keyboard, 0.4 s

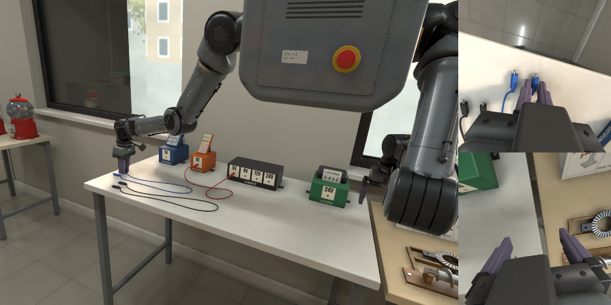R 516 369 730, 8 98 19, 91 0 -41, 94. L -457 468 1091, -8 100 3, 32 0 95, 15. Base. Camera 1284, 2 30 95, 100 -7 0

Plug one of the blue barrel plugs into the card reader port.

L> r3 e1 x15
